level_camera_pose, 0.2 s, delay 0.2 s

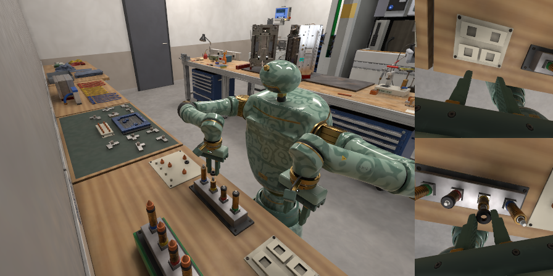R 11 550 723, 0 100 0, -87 0 50, 25. L 234 491 437, 0 100 1, -58 -1 82, 40. Base. Camera 700, -1 48 88, 100 2 0
R503637431500600500413500550025 L558623359500600501442499582040 B500500500

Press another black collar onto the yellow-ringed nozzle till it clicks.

R503638430500600499413500550000
